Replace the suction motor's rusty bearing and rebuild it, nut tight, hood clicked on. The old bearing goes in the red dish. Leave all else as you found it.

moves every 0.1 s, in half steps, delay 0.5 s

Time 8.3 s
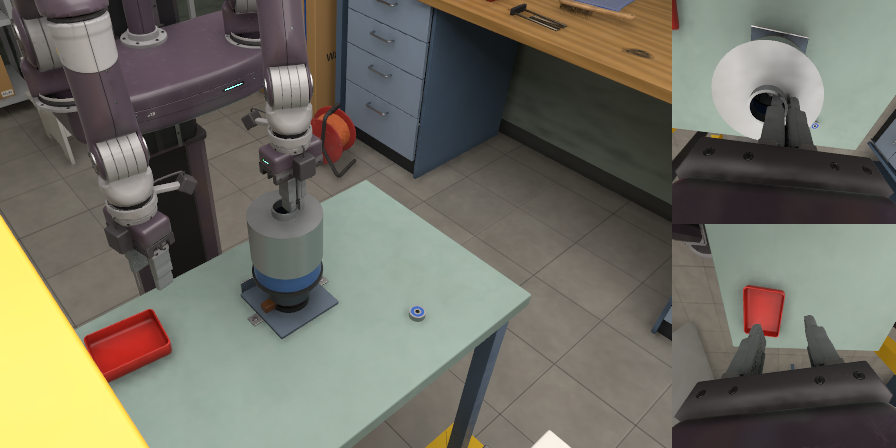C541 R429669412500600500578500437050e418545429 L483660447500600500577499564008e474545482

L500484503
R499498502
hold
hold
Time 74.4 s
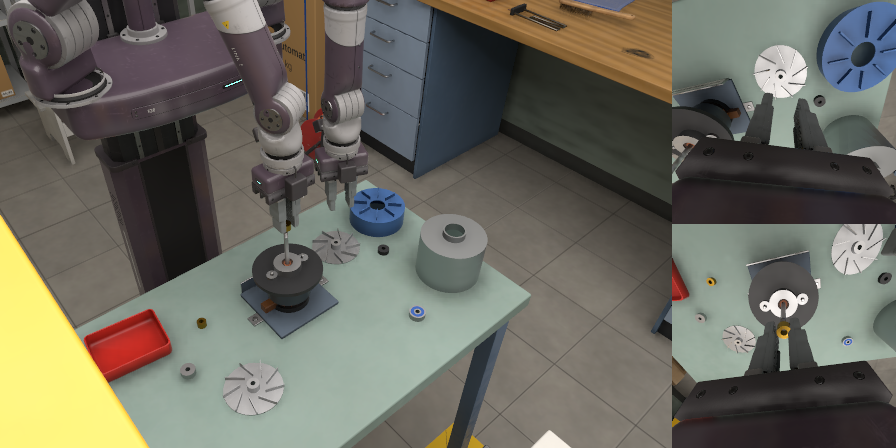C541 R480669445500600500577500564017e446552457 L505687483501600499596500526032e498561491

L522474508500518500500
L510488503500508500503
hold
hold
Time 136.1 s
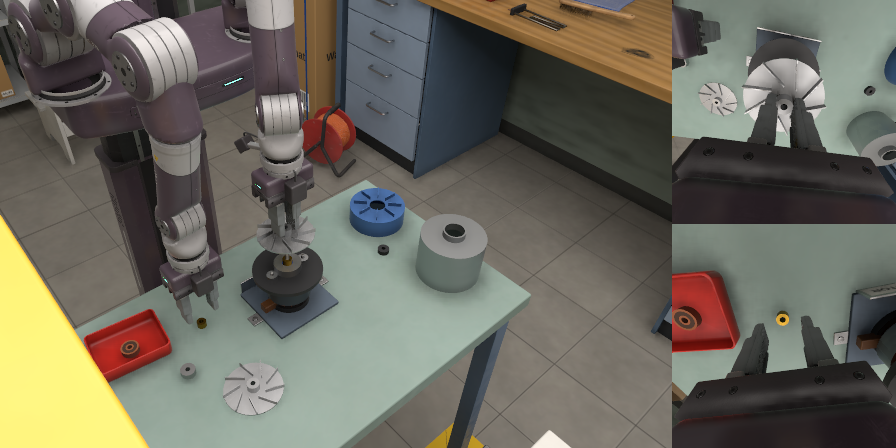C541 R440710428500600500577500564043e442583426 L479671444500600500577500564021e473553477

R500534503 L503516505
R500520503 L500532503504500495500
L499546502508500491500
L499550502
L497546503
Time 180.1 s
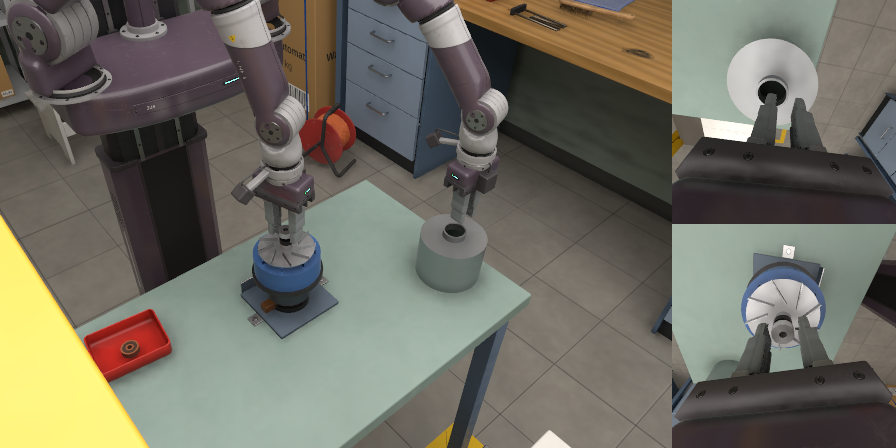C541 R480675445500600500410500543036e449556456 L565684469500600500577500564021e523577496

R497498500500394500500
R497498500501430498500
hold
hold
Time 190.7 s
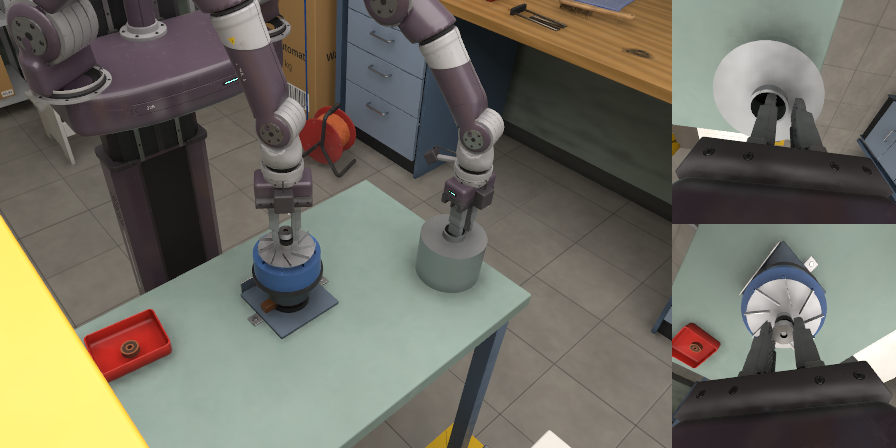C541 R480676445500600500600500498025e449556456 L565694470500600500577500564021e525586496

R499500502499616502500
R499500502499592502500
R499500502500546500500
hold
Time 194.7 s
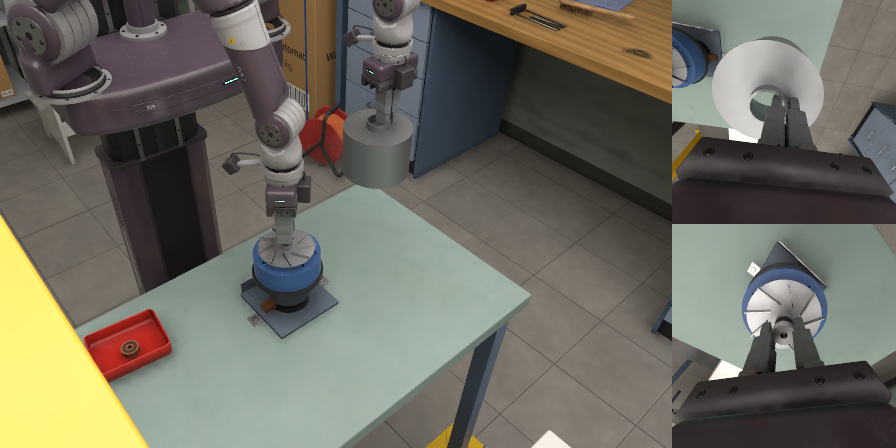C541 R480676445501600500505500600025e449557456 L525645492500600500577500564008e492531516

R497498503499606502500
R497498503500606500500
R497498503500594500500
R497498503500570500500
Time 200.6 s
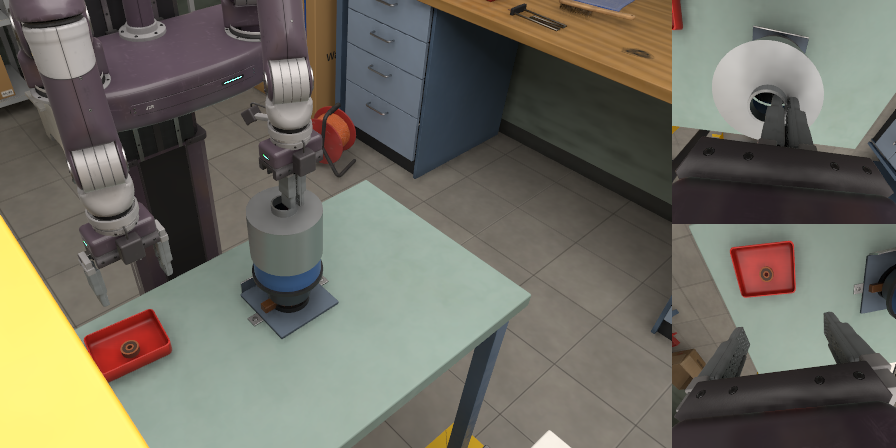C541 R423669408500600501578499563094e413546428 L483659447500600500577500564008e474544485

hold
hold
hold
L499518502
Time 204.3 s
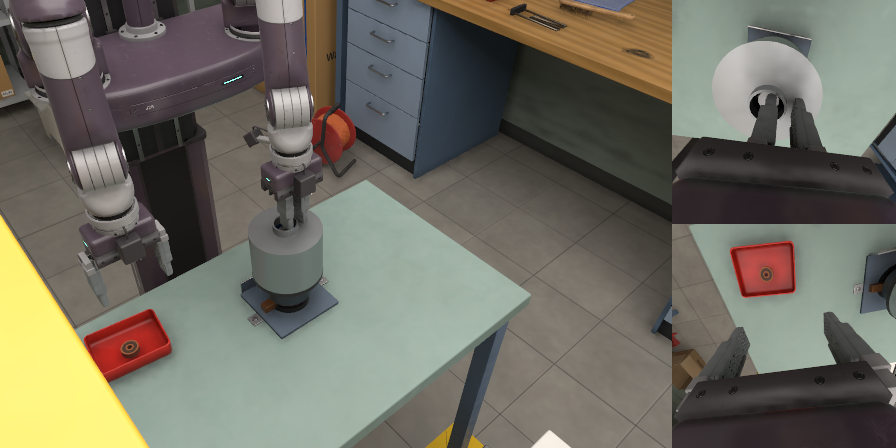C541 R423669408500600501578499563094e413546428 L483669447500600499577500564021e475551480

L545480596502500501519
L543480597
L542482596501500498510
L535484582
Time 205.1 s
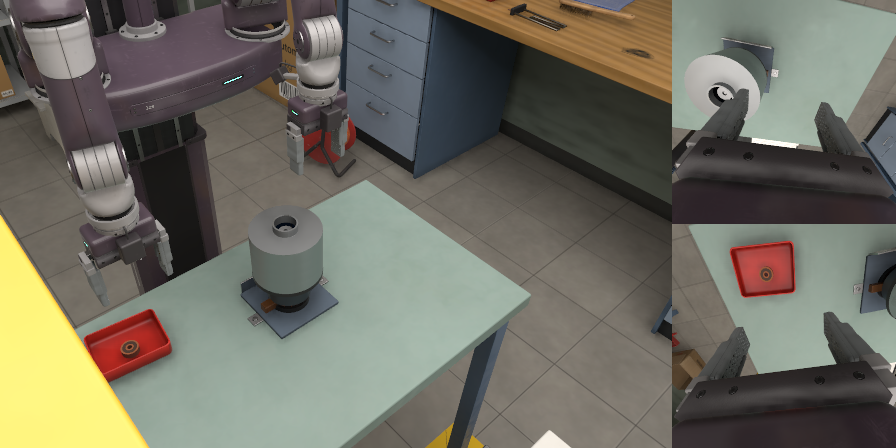C541 R423669408500600501578499563094e413546428 L494652471499600499577501564084e479534502

hold
hold
hold
hold
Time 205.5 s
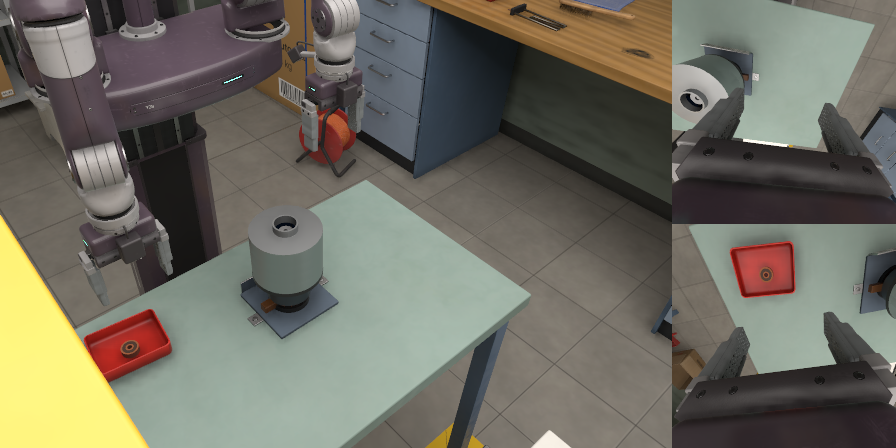C541 R423669408500600501578499562094e413546428 L500649484500600499577501564094e482530510

hold
hold
hold
hold
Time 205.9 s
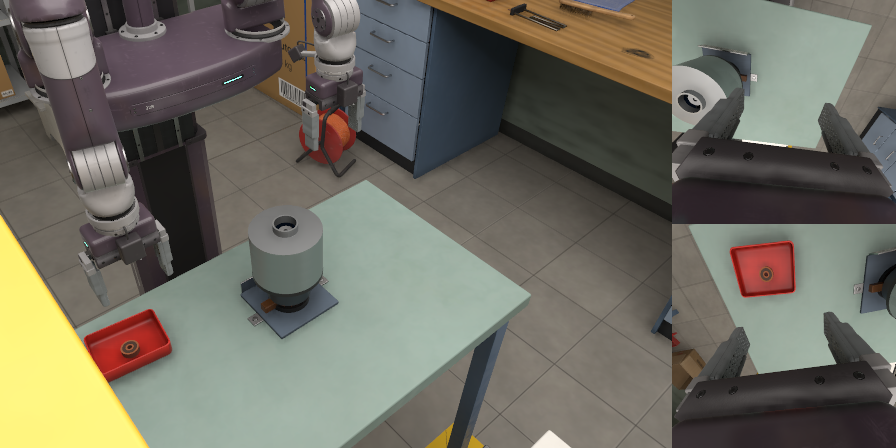C541 R423669408500600501578499563094e413546428 L500650485500600500577500564094e482530510

hold
hold
hold
hold
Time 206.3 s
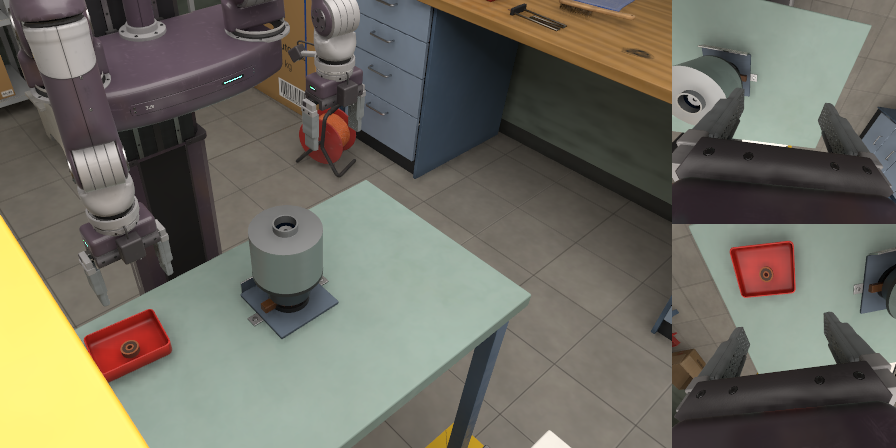C541 R423669408500600501578499563094e413546428 L500650485500600500577500564094e482530510

hold
hold
hold
hold
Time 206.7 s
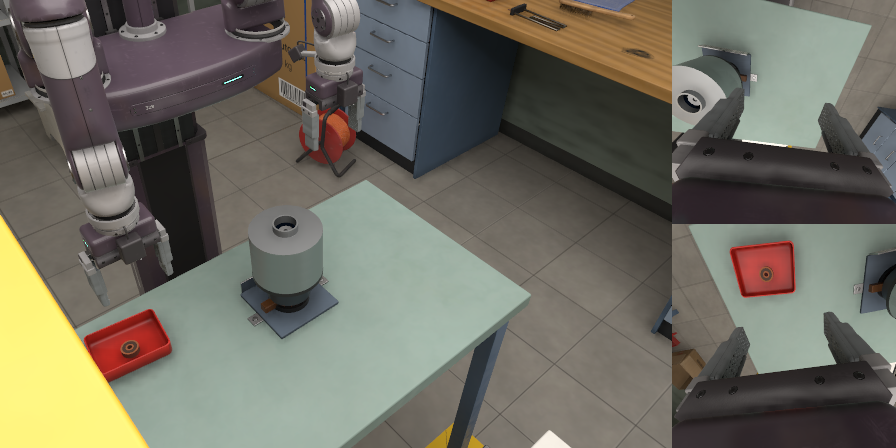C541 R423669408500600501578499563094e413546428 L500650485500600500577500564094e482530510

done
